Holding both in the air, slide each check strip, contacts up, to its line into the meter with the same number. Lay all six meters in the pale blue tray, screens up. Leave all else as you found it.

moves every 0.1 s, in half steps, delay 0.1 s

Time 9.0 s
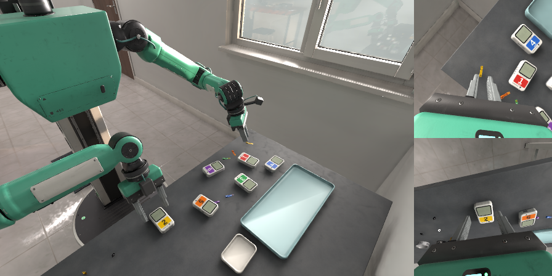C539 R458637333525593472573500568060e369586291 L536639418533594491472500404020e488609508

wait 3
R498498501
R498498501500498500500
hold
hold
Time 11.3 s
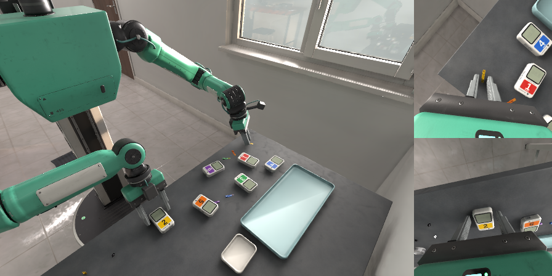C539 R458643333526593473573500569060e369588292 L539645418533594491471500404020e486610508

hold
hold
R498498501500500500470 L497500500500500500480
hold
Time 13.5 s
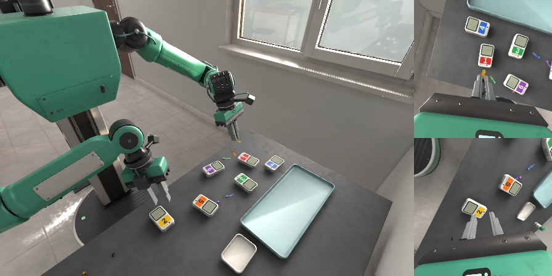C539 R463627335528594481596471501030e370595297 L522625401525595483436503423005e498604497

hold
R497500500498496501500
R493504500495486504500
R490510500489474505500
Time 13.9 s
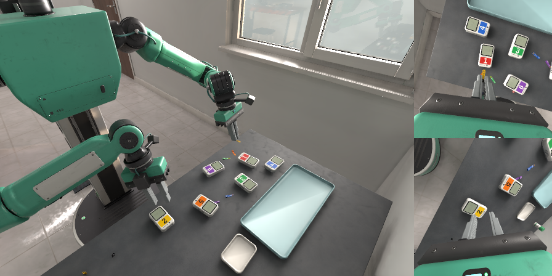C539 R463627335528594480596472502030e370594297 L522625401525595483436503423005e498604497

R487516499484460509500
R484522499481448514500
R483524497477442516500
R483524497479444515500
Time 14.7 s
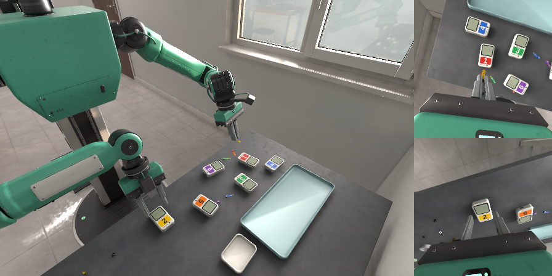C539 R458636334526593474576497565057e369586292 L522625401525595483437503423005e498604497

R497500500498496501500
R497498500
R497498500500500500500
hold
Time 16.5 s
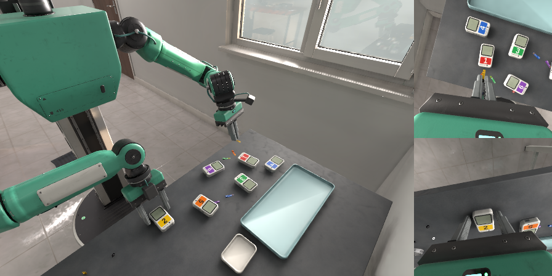C539 R458644335526593473571500570059e369588292 L522625401525595483437503423005e498604497

hold
hold
hold
R497484500e500500500 L492496489502510499500
R497466500e500494497 L483494473505522496500
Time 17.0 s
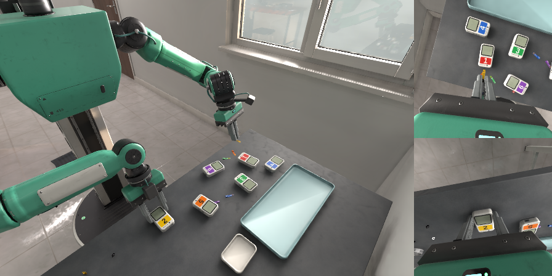C539 R458643335526593473571500570044e369588293 L522625401525595483436503423005e498604497

R495444496499496498500 L472490454506538495500
R492428489496488498500 L464488437510552493500
R479432468485468496500 L457486423510564490500
R469446446475446493500 L450484413511572487500
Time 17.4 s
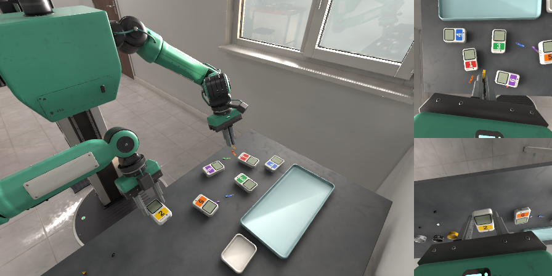C539 R457630333529592473565501576044e368583290 L516624389523595481415510449005e501604488

R462462434469438491500 L447484410511574487500
R462474434466440490500 L449484409510574490500
R469480446465448493500 L452486409510576490500
R475484459470460492500 L452486409507576490500e507490411
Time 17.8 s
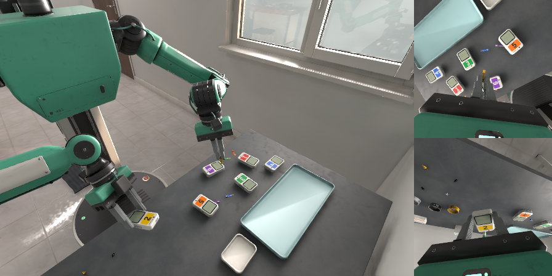C539 R450623318548582469527520594044e350571281 L505621368519595477402520505005e506603470

R483490473479476495500 L452486409506576491500e503488412
R488492484486486498500 L452486409506576491500e501482413
R494494492 L453484411503576490500e501478416
R498498497497496500500 L452484409501576492500e496476416
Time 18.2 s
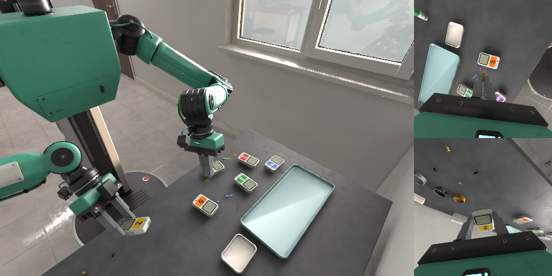C539 R447621313556575466511534594044e340567278 L495618348510596473424525559005e507599450

L453486411500574493500e491476420
R498498501 L453486411498576494500e490474421
L453486411495576494500e485474422
L454484415494572495500e482476427
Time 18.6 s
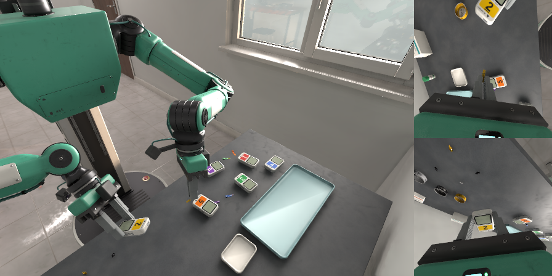C539 R446621312557575467510534593044e339567278 L484616327498595470470529591005e506593432

L454488432492560496500e479484441
L459494453492542496500
L466500477496522498500
L476502495
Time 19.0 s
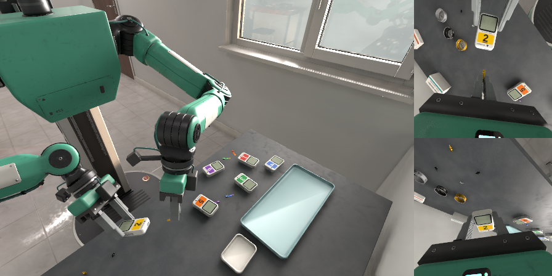C539 R446621312557575467510534593044e339567278 L475614313488594468509534594005e502589419

L490502503498500501500
L495500504
L497498502
hold
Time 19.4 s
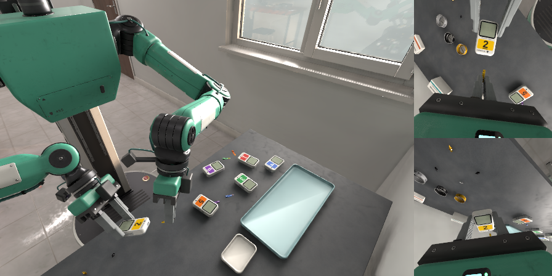C539 R446621312557575467510534593044e339567278 L472615313487594467510534593005e501590418

hold
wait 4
R501498504 L501498504
hold
L501498504
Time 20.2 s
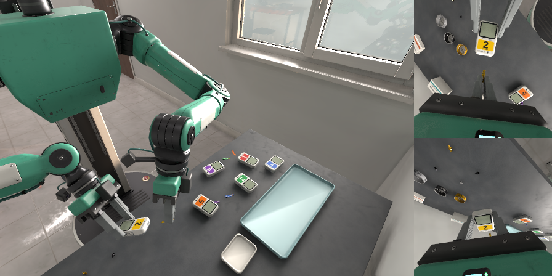C539 R447621313557575467510534594044e339567278 L472615313487594467510534593005e501590418

R500498503
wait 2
L497498502
L494498502
L491500504
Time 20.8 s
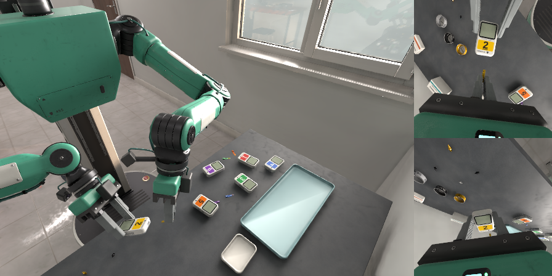C539 R447621313557575467510534594044e339567278 L472615313487594467510534593005e501590418

L490500503
L492498503
L492498503
hold
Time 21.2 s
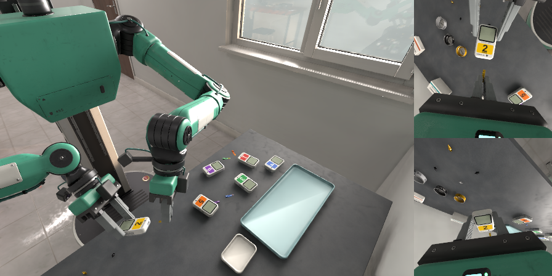C539 R447621313557575467510534594044e339567278 L470615314488594467510534593005e501590418

hold
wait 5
L490500503
L480502502
L474504502
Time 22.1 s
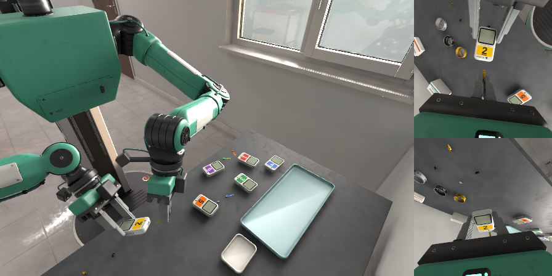C539 R447621313557575467510534593044e339567278 L469615314487594467510534594005e500591417

L474504502
L480502502
L488500504
L492500503
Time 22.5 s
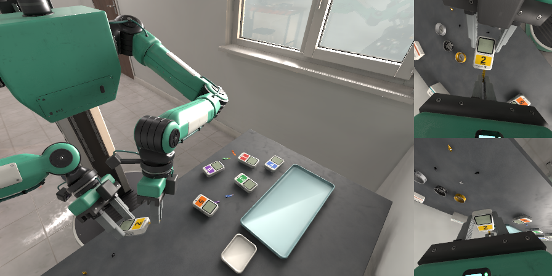C539 R447621313557575467510534594044e339567278 L464616313488594467510534594005e499592416

L492500503
hold
hold
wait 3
L492500503
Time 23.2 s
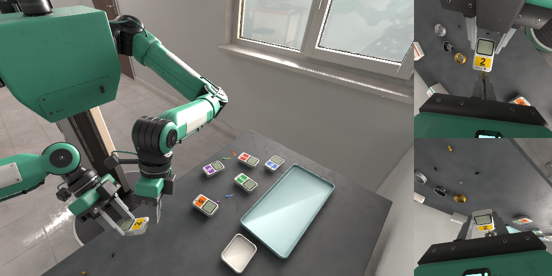C539 R446621313557575467510534594044e339567278 L463616314488594467510534594005e499592416

L490500503
L487500502
L487500502
L487500502
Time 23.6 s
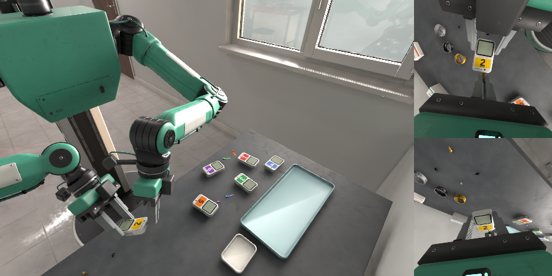C539 R446621313556575467510534594044e339567278 L462617314489594467509534594005e498592416

hold
hold
L492498503498502501515
hold
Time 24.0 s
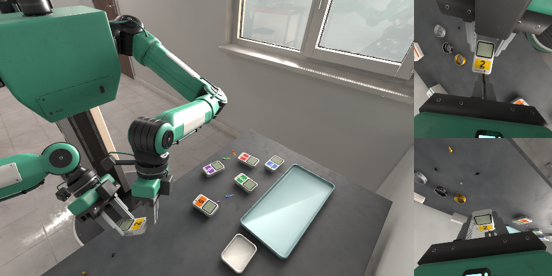C539 R446621313557575467510534593044e339567278 L461617314488594467510534593019e498593415

hold
hold
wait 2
L500498497502502506540
L500500493505504514540
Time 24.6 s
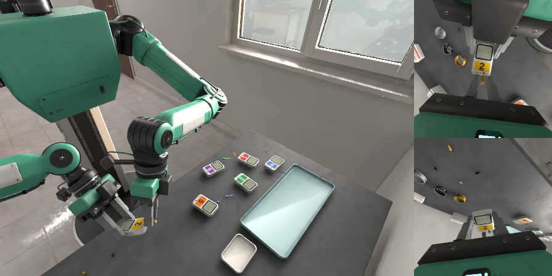C539 R447621313557575467510534593044e339567278 L460617314487594467510534593020e498593416

L483504490504506516532
L465508493503506515500
L466508500501502509500
L475504503
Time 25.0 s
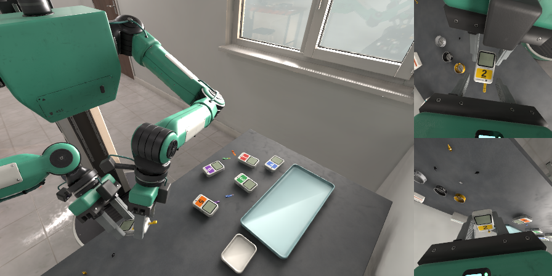C539 R447621313557575467510534594044e339567278 L456618311476592471510532594062e496594413

L485502503
hold
hold
L500498503
hold
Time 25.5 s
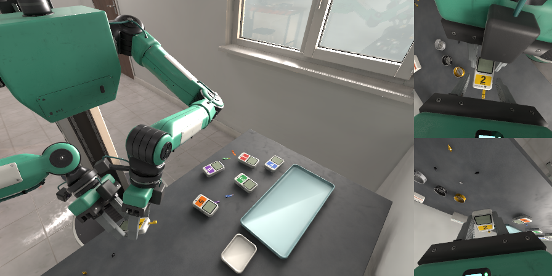C539 R447621313557575467510534594044e339567278 L453619312475592471510533594062e495595413

L500498503500500500468
hold
hold
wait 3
R500498503500500500516
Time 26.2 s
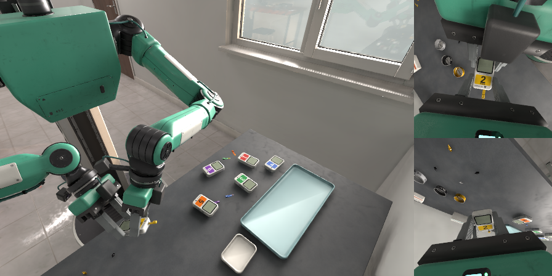C539 R447621313557575467510534594044e339567278 L453619312475592471510532594044e495595413

hold
hold
hold
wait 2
L513494501e498502501
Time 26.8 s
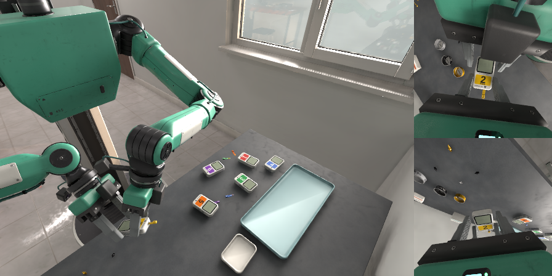C539 R447621313557575467510534594060e339567278 L453619312475592471510532594044e495595413

L528490502
L551488503500496500500
L574484503503490500500
L589488507504472499500
